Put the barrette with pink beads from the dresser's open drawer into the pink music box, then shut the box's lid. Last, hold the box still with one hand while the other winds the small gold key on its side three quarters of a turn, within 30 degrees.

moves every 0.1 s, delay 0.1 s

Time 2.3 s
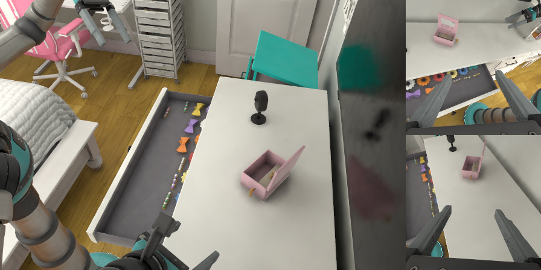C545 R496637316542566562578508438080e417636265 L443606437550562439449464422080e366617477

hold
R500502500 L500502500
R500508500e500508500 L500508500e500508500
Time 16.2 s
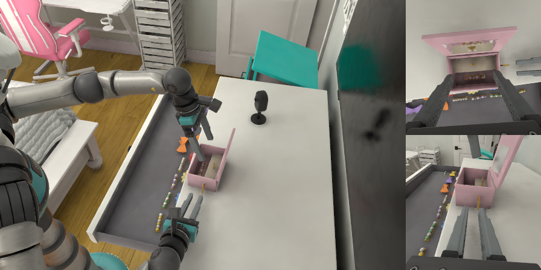C545 R495690374527529592596500471018e424685281 L504665400535593489470500405074e422630427

L526464492495500484500
L533478490495500484500
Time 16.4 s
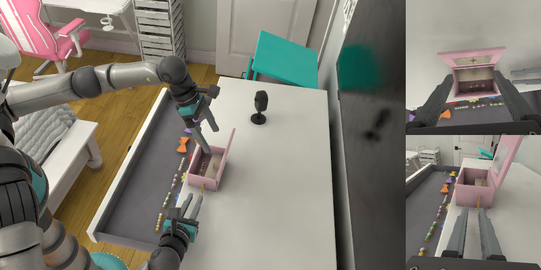C545 R495690374527529592596500471018e424685281 L508659399543589486470500405074e421629427

L539490487495500484500
L540498487495500484500
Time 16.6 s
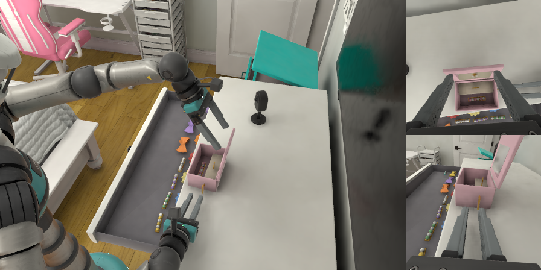C545 R495690374527529592596500471018e424685281 L515655397553583483470500405074e422628426

L536502488496500486500
L527509492497500489500
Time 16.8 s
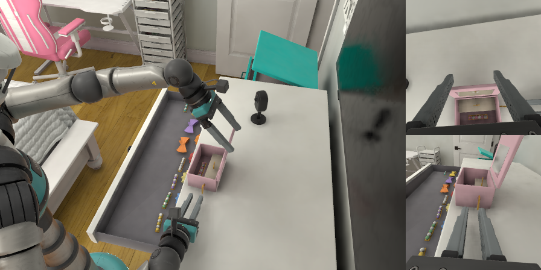C545 R495690374527529592596500471018e424685281 L525655393564574480470500405074e423629419

L516515495498500493500
L506520499
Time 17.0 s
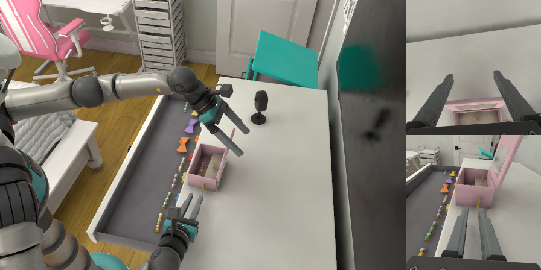C545 R495690374527529592596500471018e424685281 L529657392567571479470500405074e424630418

L499521501
Re501500500 L494516502e497519515
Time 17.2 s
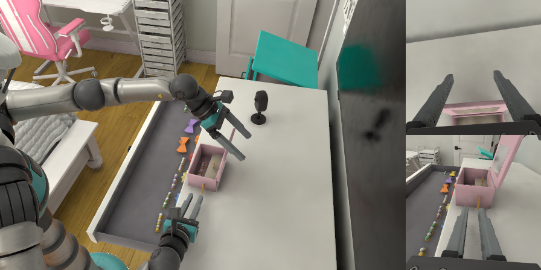C545 R495690374527529592596500471018e424685281 L529662392568570478470500405074e424635420

L490509504
L485502506
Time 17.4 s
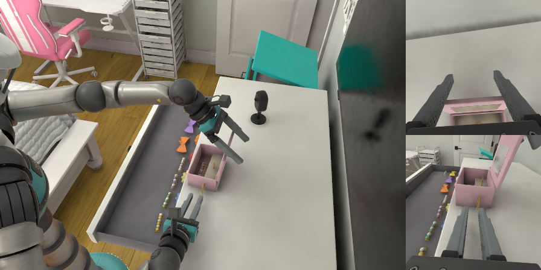C545 R495690374527529592596500471018e424685281 L528664393568570478470500405074e423637422

L480498507501499501500
L475499508501498503500
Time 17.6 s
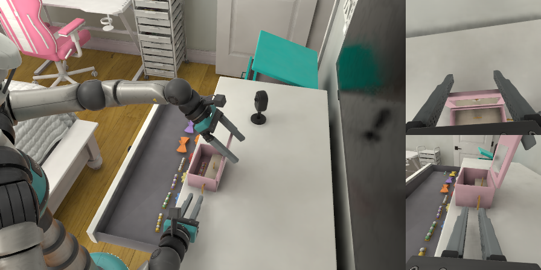C545 R495690374527529592596500471018e424685281 L524664394568570478470500405074e422640427

L473500509501497504500
L472504509501496504500
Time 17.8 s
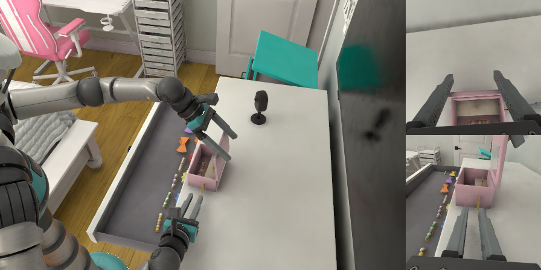C545 R495690374527529592596500471018e424685281 L519664396567572480472500404074e420641432

L472508509501494504500
L473512508500491504500
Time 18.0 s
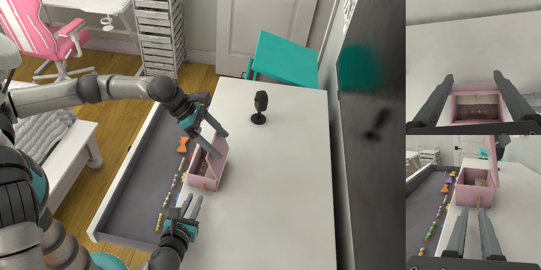C545 R495690374527529592596500471018e424685281 L511666398565574484477500403074e416643440

L475515508501489505500
L478519507501486505500
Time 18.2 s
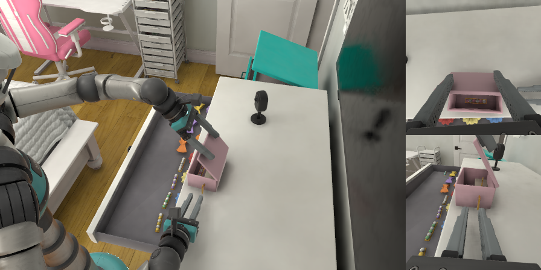C545 R495690374527529592596500471018e424685281 L507668399565575488483500402074e415644441

L482522505500484505500
L488521503500485505500
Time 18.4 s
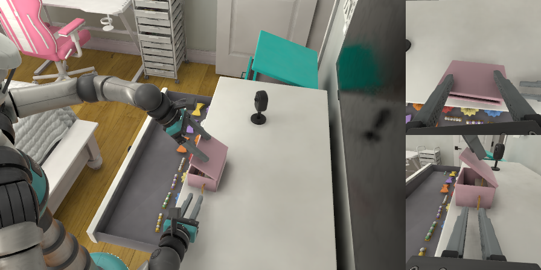C545 R495690374527529592596500471018e424685281 L502672401563578496493500400074e414646443

L493519502500487504500
L496516501500490502500
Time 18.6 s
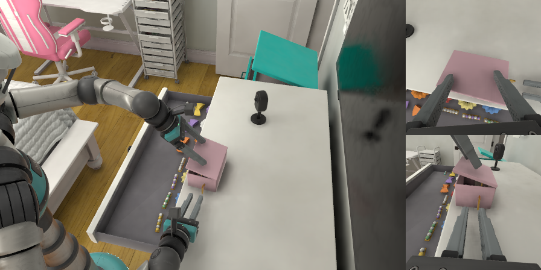C545 R495690374527529592596500471018e424685281 L500676401560580502504500400074e414648443

L497514501500493502500
L499511500
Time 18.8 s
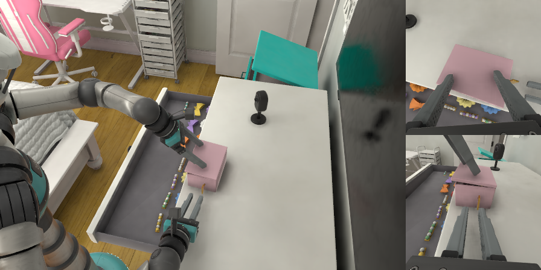C545 R495690374527529592596500471018e424685281 L499680402559580507511500401074e415649441

L500509500
L500510500500499501500
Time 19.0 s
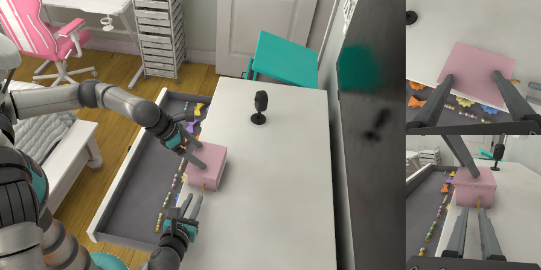C545 R495689374527529592596500471018e424685281 L499681402559580508513500401074e415650441

L500511500
hold
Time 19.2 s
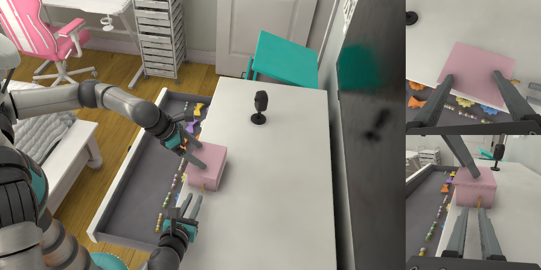C545 R495689374527529592596500471018e424685281 L499681402559580508513500401074e415650441

hold
R504501502
